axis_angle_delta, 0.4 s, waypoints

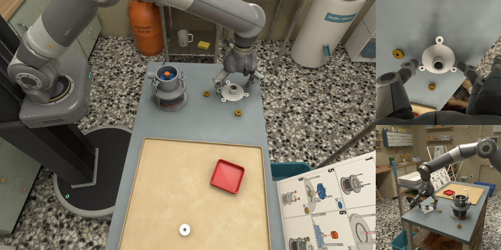R 722 -41 898, 0 0 -100, 99 11 0, 94, tips 0 -60 176, 30 124 157, 0 58 178, -30 124 157. Camera 476 -603 1563, 6 53 -85, 99 -14 -2

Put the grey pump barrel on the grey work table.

position: -2.4 0.1 9.6; gripper: 9.5; thumb: 0.0 -0.1 0.0; index: 0.0 0.1 0.0; middle: 0.0 0.0 0.0; ring: 0.0 0.0 0.1
